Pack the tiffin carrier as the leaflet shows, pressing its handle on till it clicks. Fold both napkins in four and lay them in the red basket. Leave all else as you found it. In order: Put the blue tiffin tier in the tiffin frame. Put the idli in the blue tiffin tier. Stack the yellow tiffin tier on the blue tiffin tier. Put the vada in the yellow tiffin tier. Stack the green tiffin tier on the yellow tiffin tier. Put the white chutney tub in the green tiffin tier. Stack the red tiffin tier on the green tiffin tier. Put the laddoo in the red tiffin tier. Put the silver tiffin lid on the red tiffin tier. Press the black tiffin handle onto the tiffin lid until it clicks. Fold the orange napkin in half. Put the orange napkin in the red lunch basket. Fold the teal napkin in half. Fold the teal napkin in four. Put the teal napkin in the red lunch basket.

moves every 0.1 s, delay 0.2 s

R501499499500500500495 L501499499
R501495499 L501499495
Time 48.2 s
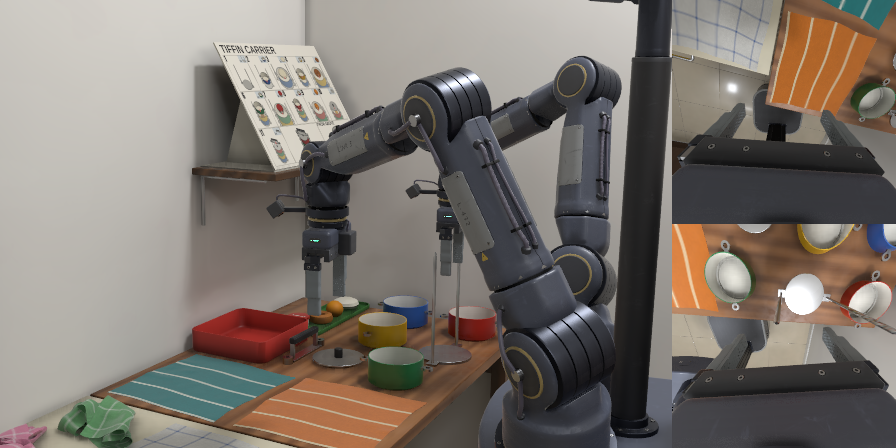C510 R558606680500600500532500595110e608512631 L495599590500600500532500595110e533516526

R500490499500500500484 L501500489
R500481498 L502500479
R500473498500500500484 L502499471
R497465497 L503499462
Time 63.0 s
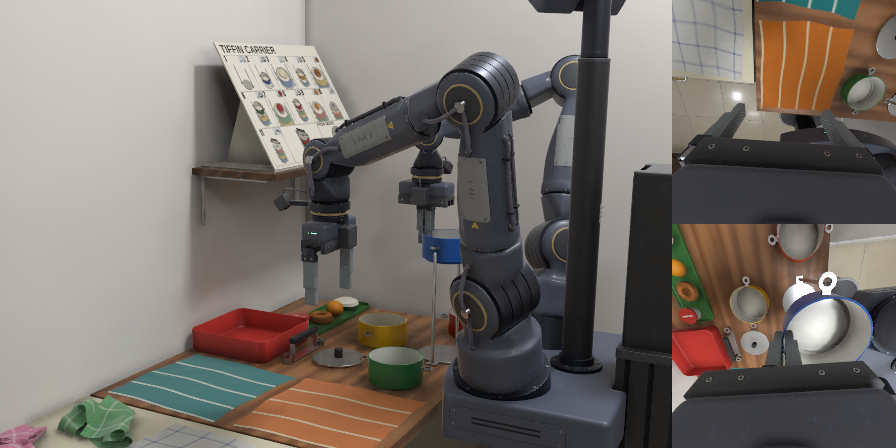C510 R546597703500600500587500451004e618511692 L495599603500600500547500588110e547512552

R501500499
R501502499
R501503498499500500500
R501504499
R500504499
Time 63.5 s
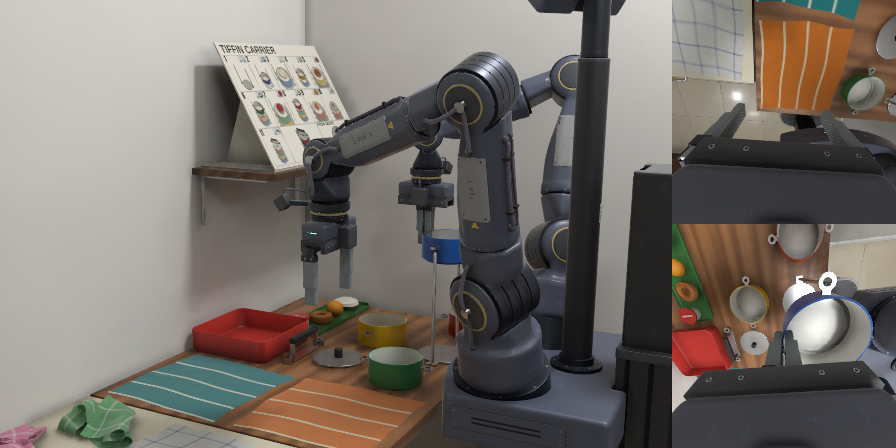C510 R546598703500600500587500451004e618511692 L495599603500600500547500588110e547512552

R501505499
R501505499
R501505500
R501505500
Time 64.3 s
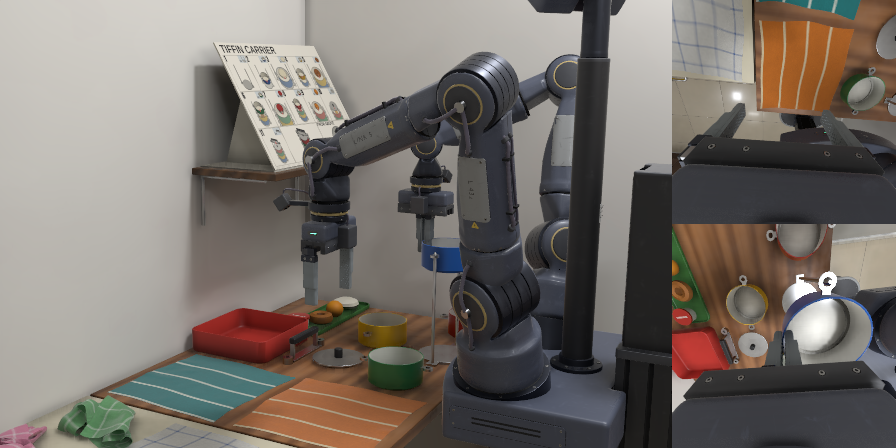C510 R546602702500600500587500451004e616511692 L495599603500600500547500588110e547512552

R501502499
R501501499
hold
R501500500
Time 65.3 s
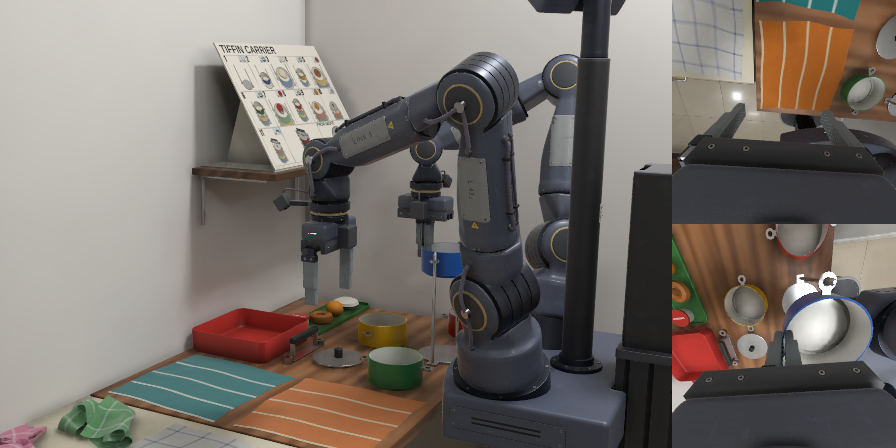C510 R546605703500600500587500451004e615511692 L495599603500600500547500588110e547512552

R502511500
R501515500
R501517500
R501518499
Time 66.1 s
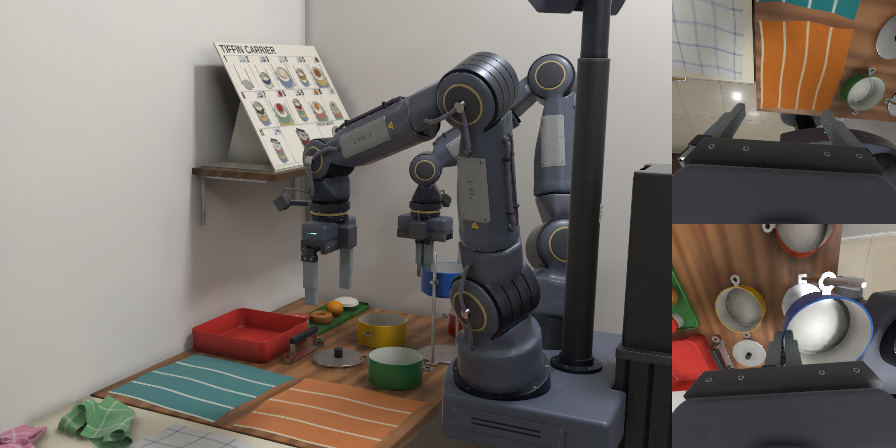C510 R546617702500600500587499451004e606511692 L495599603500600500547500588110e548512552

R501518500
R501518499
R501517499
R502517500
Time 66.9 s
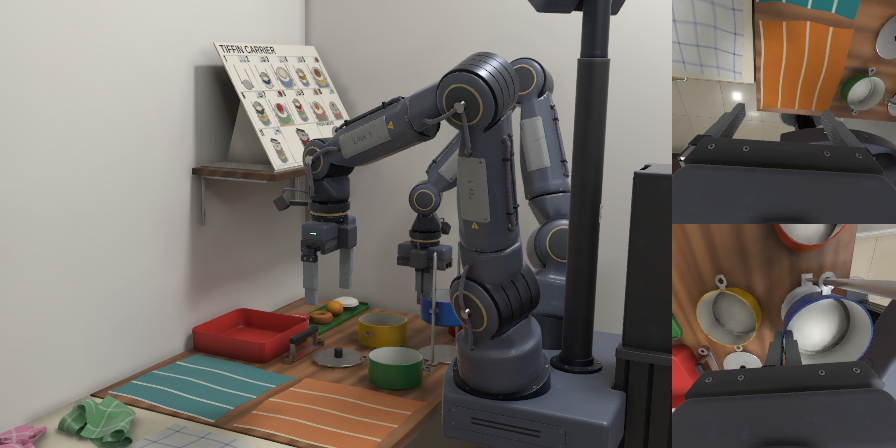C510 R546633702500600500587500451004e593512693 L495599603500600500547500588110e548512552

R501517500
R501517500500500500500
R501517500
R501515499
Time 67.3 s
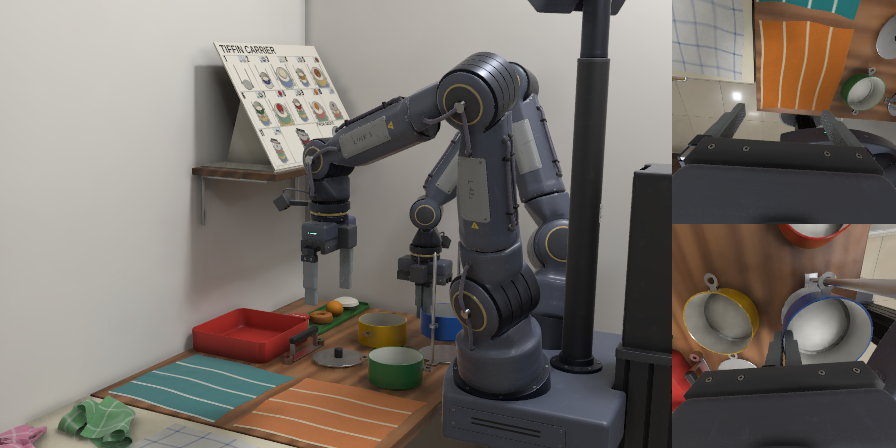C510 R546641702500600500588500452004e585515694 L495599603500600500547500588110e548512552

R501512499
R501509499
R501506500
hold
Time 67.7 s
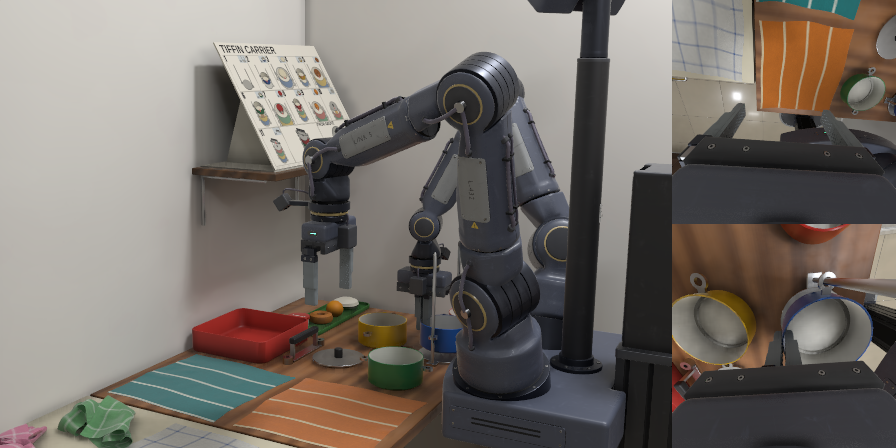C510 R546646702500600500588500452004e580517695 L495599603500600500547500588110e548512552

hold
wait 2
R501500499
R501501499
R501502500
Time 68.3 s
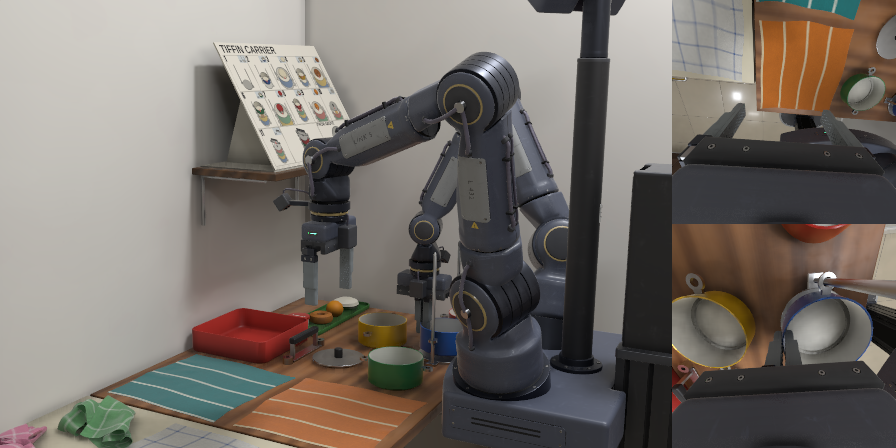C510 R546647702500600500588500452004e579517695 L495599603500600500547500588110e548512552

R501502500
R500502500
R500502499
R501503500
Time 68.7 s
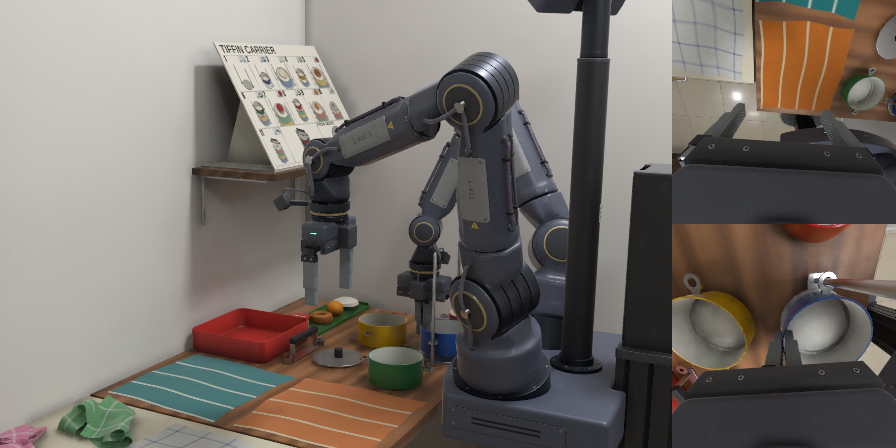C510 R546648702500600500588500452004e577518696 L495599603500600500547500588110e548512552

R501503500
R501502500
R501499500
hold
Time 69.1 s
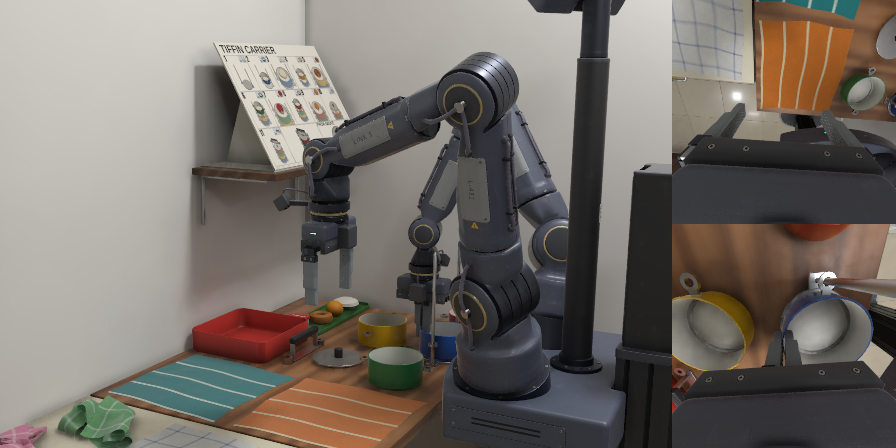C510 R546649702500600500587500452004e576519696 L495599603500600500547500588110e548512552

hold
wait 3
R501499499500500500518
hold
hold
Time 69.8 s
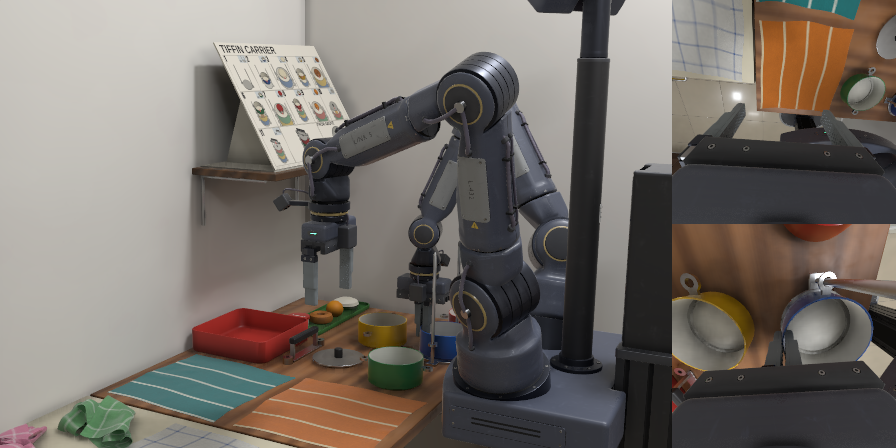C510 R546649702500600500588500452004e576519696 L495599603500600500547500588110e548512552

hold
hold
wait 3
R500494500
R500487500
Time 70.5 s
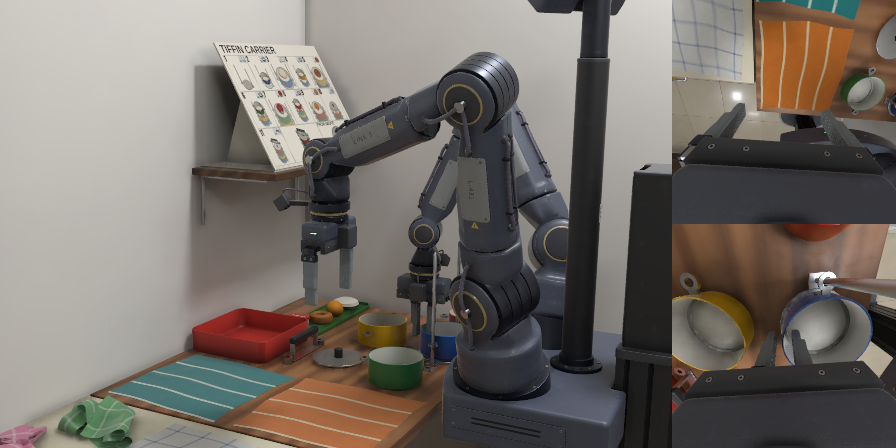C510 R546649702500600500588500452022e577518696 L495599603500600500547500588110e548512552

R499478501
R497474505500500500512
R490477516
R482485527500500500523
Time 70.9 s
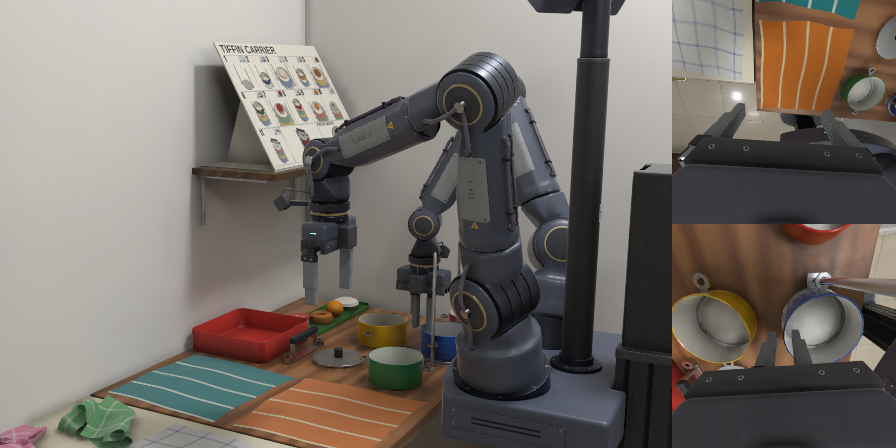C510 R545641703500600500587500451022e584515694 L495599603500600500547500588110e548512552

R478494534
R477499537500500500530
R478502538
R480503539501500500508
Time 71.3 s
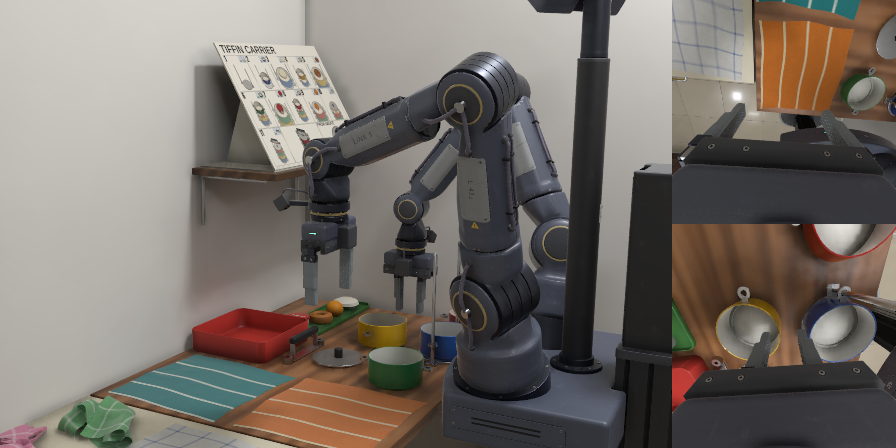C510 R537638716500600500587500452053e582518699 L495599603500600500547500588110e548512552

R482504540502500499500
R483505540503500499507
R482505541503500499500
R483505540503500499506
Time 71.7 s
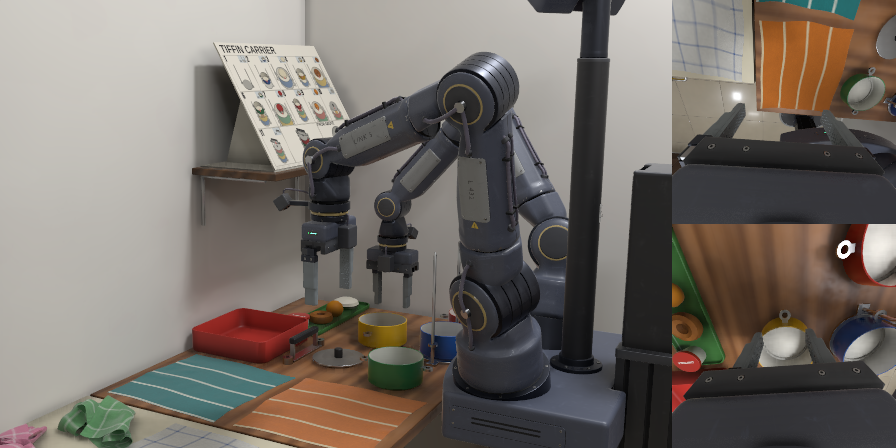C510 R528640732502600502587499452068e574524705 L495599603500600500547500588110e548512552

R483506541503500499500
R483506540503499499506
R483506541503499499500
R482505540503500500500
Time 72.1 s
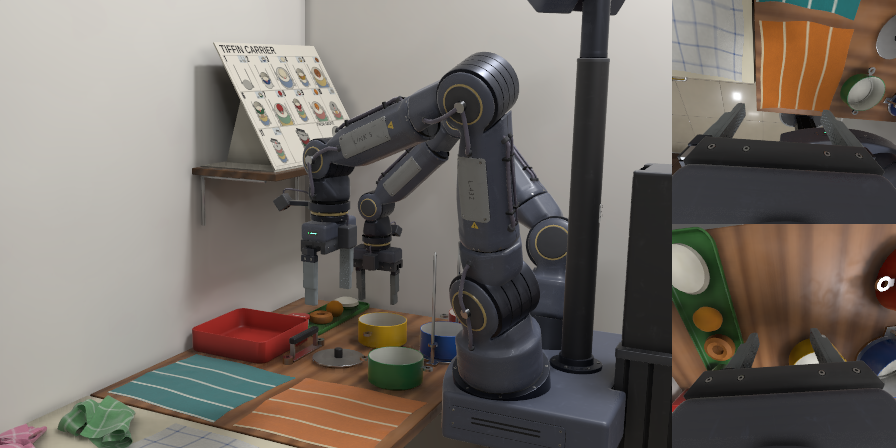C510 R521642749503600505588499452080e567532711 L495599603500600500547500588110e548512551

R482505539
R481504539501500500500
R480504539
R480504537
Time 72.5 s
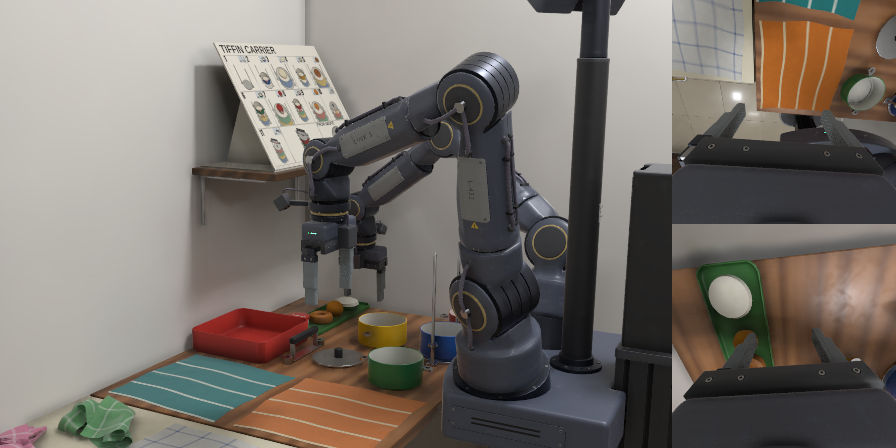C510 R513645766504600507588500452080e560544717 L495599603500600500547500588110e548512551

R482503533
R485502527501500501503
R490501519
R494501512
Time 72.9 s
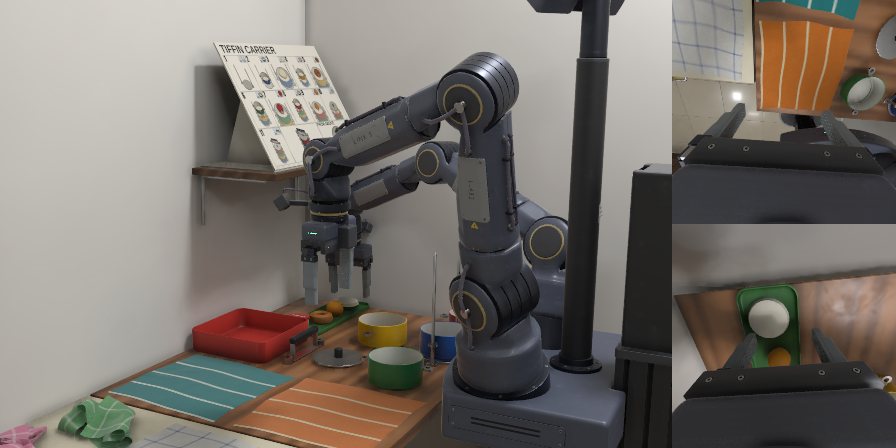C510 R506646779504600507588500452080e555559724 L495599603500600500547500588110e548512551

R497500506500500500500
hold
hold
hold
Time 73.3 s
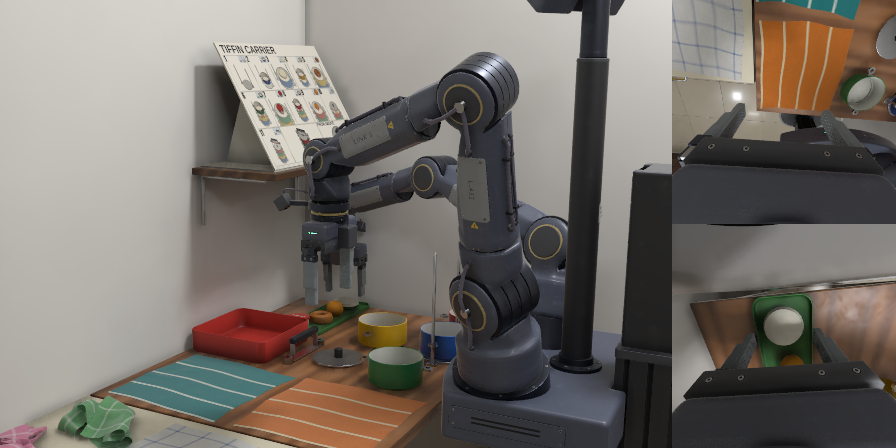C510 R504647783504600507588500452083e554564725 L495599603500600500547500588110e548512551

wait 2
R501501500
R501503500500500500497
R501506500
R501508500
R502511500
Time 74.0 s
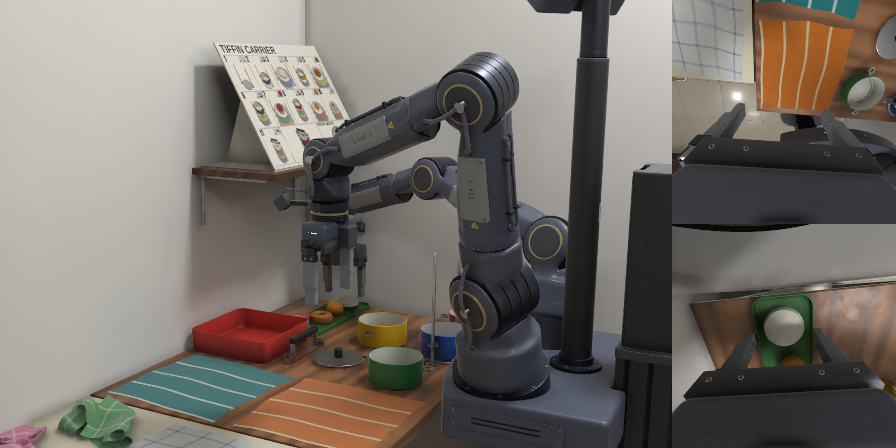C510 R504648783504600507588500452082e554565725 L495599603500600500547500588110e548512551

R502512500
R502511500
R501509500
R501506500501500501497
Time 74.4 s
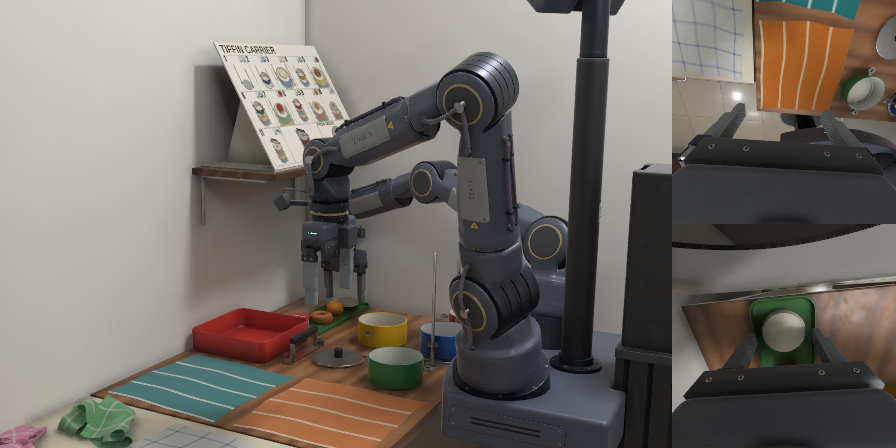C510 R504653783504600507588500452080e553568726 L495599603500600500547500588110e548512551

R501503500
R501501500
hold
R501501500500500500500
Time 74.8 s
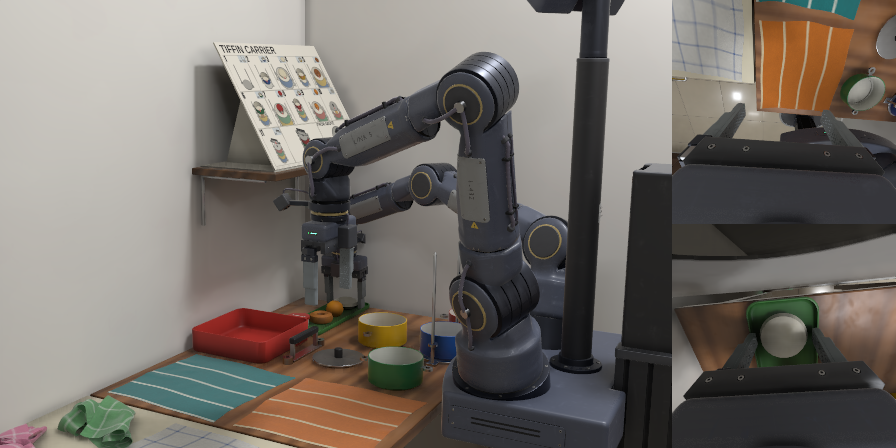C510 R504655784504600508588501452080e553568726 L495599603500600500547500588110e548512551

hold
hold
hold
R501500500500500500497
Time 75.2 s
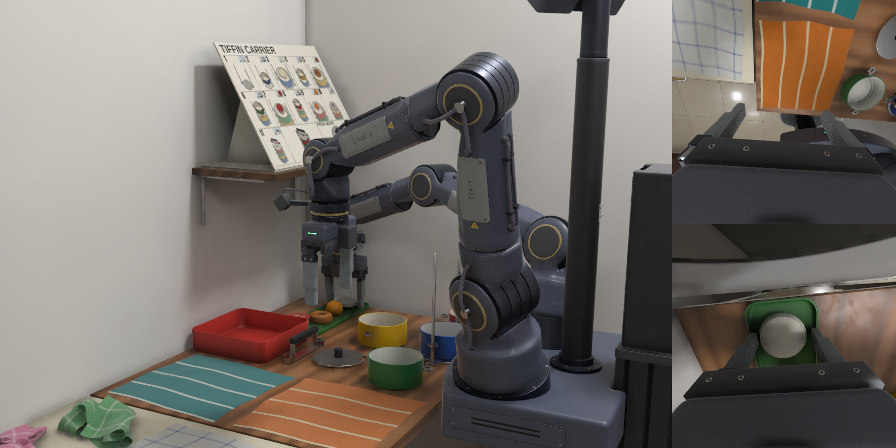C510 R504655784504600508588500452077e553569726 L495599603500600500547500588110e548512551

R501500500500500500496
hold
hold
hold
R501500499501500500497
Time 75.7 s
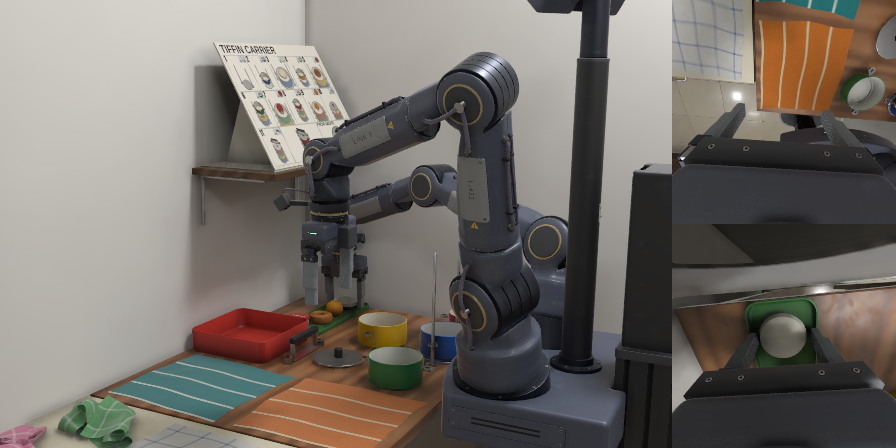C510 R504655784504600508588500452073e553569727 L495599603500600500547500588110e548512551

hold
R500500499500500500497
hold
R500500499500500501497
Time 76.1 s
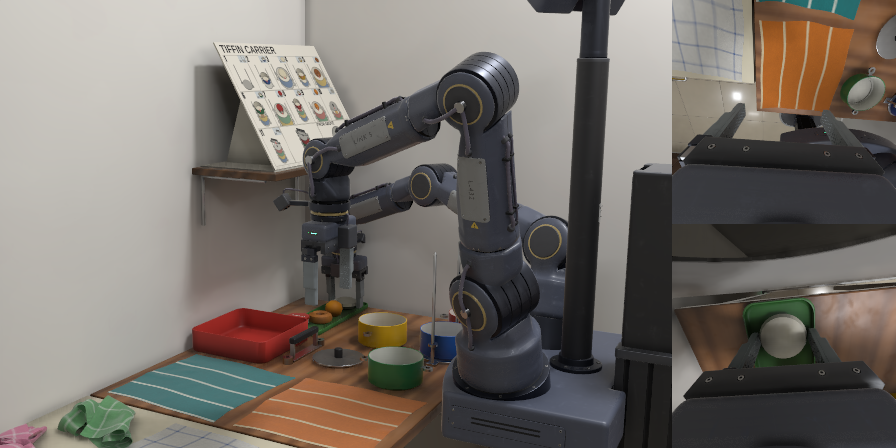C510 R505655784504600508588500452067e553569726 L495599603500600500547500588110e548512551

hold
hold
hold
hold
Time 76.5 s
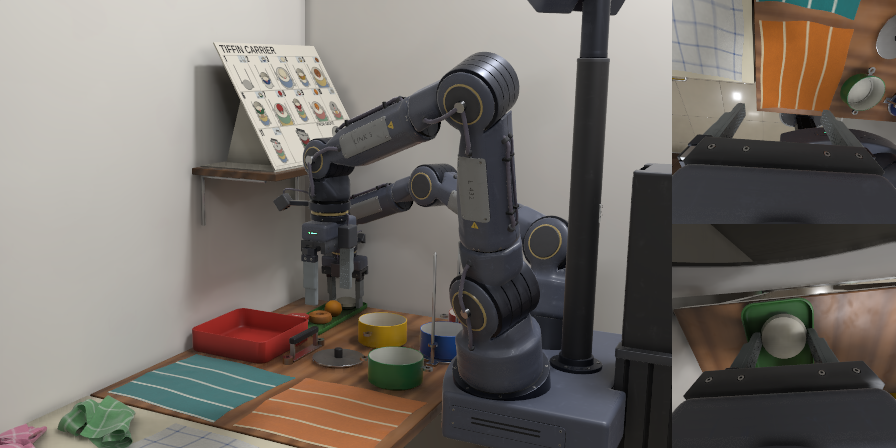C510 R505655784504600508588500452065e553569726 L495599603500600500547500588110e548512551

R500496499
R500491498
R500482496
R502477493
R505477484499502500500
R510482476499504500500
